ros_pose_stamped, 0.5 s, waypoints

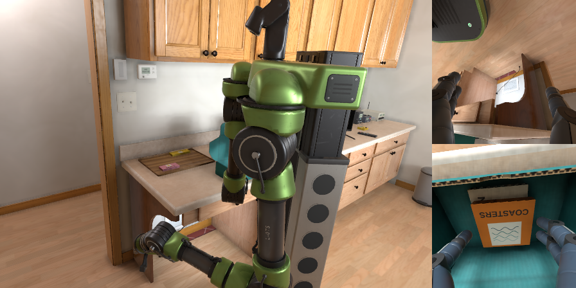R -10 -626 812, 11 -16 -98, 82 57 0, 100, tips 0 -59 145, 12 58 146, -12 58 146. L 380 -58 687, -10 -57 -82, 98 -18 0, 126, tips 0 75 145, 12 -74 147, -12 -74 147. Base. Camera 223 775 1413, -6 -95 -32, -100 4 5
right_pose: {position: {x: -0.0104, y: -0.6259, z: 0.8117}, orientation: {x: 0.460, y: 0.883, z: -0.046, w: 0.085}}
right_gripper: {position: 0.0997}
right_thumb: {thumb_x: 0.0000, thumb_y: -0.0590, thumb_z: 0.1450}
right_index: {index_x: 0.0115, index_y: 0.0577, index_z: 0.1463}
right_middle: {middle_x: -0.0115, middle_y: 0.0579, middle_z: 0.1463}
left_pose: {position: {x: 0.3797, y: -0.0581, z: 0.6867}, orientation: {x: 0.731, y: 0.612, z: -0.231, w: 0.193}}
left_gripper: {position: 0.1261}
left_thumb: {thumb_x: 0.0000, thumb_y: 0.0752, thumb_z: 0.1454}
left_index: {index_x: 0.0115, index_y: -0.0739, index_z: 0.1466}
left_middle: {middle_x: -0.0115, middle_y: -0.0740, middle_z: 0.1466}
base: {forward: 0.0000, left: 0.0000, turn_left: 0.000}

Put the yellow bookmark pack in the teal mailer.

right_pose: {position: {x: -0.0581, y: -0.6506, z: 0.9634}, orientation: {x: 0.639, y: 0.729, z: -0.200, w: 0.144}}
right_gripper: {position: 0.0994}
right_index: {index_x: 0.0115, index_y: 0.0573, index_z: 0.1463}
right_middle: {middle_x: -0.0115, middle_y: 0.0577, middle_z: 0.1463}
left_pose: {position: {x: 0.3797, y: -0.0582, z: 0.6867}, orientation: {x: 0.731, y: 0.612, z: -0.230, w: 0.193}}
left_middle: {middle_x: -0.0115, middle_y: -0.0741, middle_z: 0.1465}
base: {forward: 0.0000, left: -0.0001, turn_left: 0.000}
